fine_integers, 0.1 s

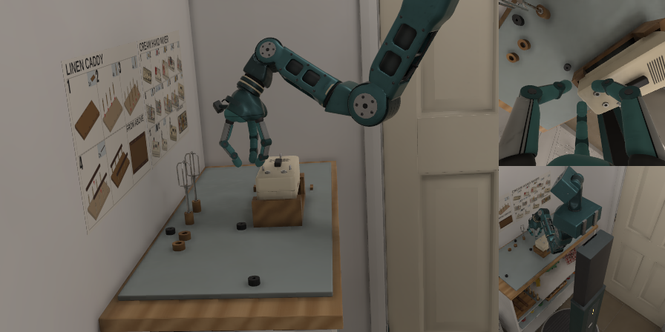R 509 -147 165, -1 5 -100, -92 -39 -1, 37, tips 0 -27 152, 23 13 152, -24 14 152. Base. Camera 311 1291 527, 13 -96 -25, -99 -12 -8
50891,-14688,16482,-25899,17132,503,3740,0,-2723,15231,2291,1322,15215,-2366,1366,15242,0,0,0

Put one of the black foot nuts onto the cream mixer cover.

52891,-11399,13872,-25765,17866,193,3743,0,-2757,15217,2317,1349,15226,-2428,1340,15169,15,0,4
